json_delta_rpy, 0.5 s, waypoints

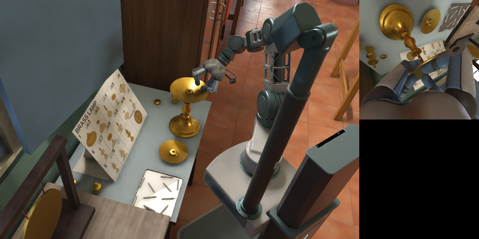R 498 -16 227, 4 71 -71, 4 70 71, 5, tips 0 -3 159, 20 0 124, 0 21 125, -20 0 124. Base. Camera -376 748 1217, 55 -43 -72, -56 -83 7

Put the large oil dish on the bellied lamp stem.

{"arm": {"position": {"x": 1.2, "y": 1.7, "z": -8.7}, "rotation": {"roll": 0.5, "pitch": -0.9, "yaw": 0.0}, "grip": 0.00, "thumb": {"thumb_x": 0.0, "thumb_y": 30.0, "thumb_z": -23.0}, "index": {"index_x": 4.0, "index_y": 0.0, "index_z": 5.9}, "middle": {"middle_x": 0.0, "middle_y": -0.1, "middle_z": 0.1}, "ring": {"ring_x": -4.0, "ring_y": 0.0, "ring_z": 5.0}}}
